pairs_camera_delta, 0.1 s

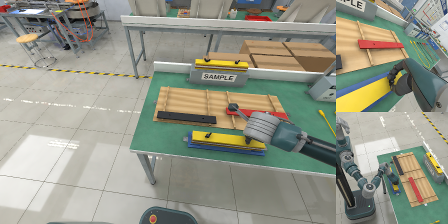R 336 108 571, 0 61 79, 84 -43 33, 10, tips 1 33 123, 22 53 123, 9 63 127, -10 43 56, -22 42 51. Base. Camera 572, 0 -63 -78

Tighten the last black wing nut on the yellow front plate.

position x=+2 y=+3 z=+0 rotation rx=-0.9 ry=+0.7 rz=+0.8 grip=-10 thumb thumb_x=+13 thumb_y=+9 thumb_z=-1 index index_x=+1 index_y=+2 index_z=+1 middle middle_x=-3 middle_y=-8 middle_z=-3 ring ring_x=+0 ring_y=+0 ring_z=+0 little little_x=+1 little_y=-1 little_z=+0 | base forward=+0 left=+0 turn_left=+0.0
